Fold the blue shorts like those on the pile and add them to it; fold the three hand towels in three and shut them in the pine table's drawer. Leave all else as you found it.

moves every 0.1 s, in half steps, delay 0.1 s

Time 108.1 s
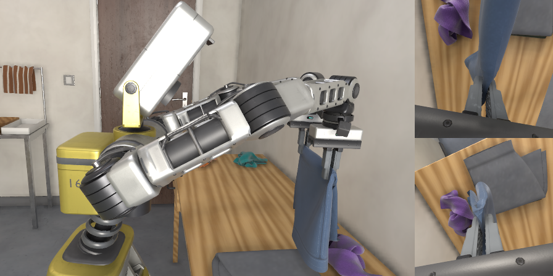C514 R579570430500600501400500499007e524522383 L579569483500600500400500502008e523534524

hold
hold
hold
hold
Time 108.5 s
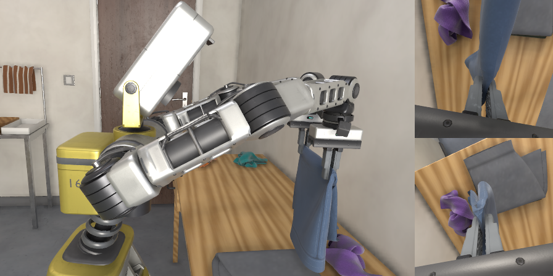C514 R579570430500600501400500499007e524522383 L579569483500600500400500502008e523534524

hold
hold
hold
hold
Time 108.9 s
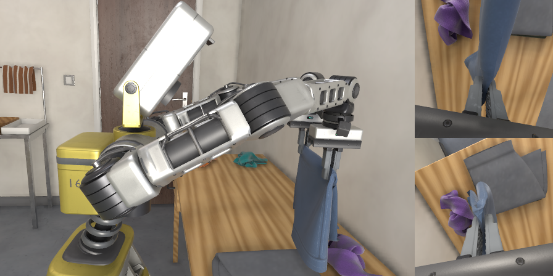C514 R579570430500600501400500499007e524522383 L579569483500600500400500502008e523534524

hold
hold
hold
hold
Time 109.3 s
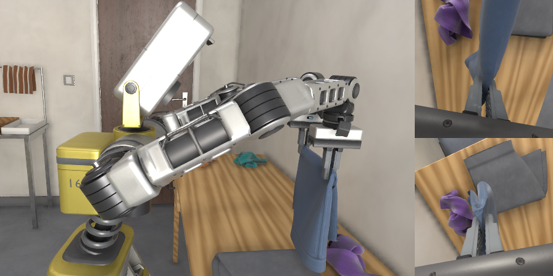C514 R579570430500600501400500499007e524522383 L579569483500600500400500502008e523534524

L498498499500498500500
R499498497500492500500 L484498495500492500500
R502498494500484500500 L472498492500484500500
R502498494500480500500 L467500488500480500500
R502498494500480500500 L465500487500478500500
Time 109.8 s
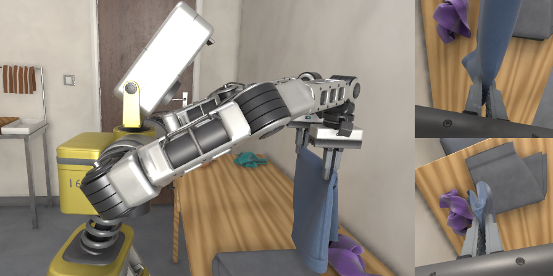C514 R579569429500600501400500492007e525523382 L575569482500600500400500495008e521534526

R503498492500480500500 L465498487500478500500
R503498492500482500500 L465498487500480500500
R502498494498482499500 L467498488500480500500
R502498494498480499500 L467498488500478500500
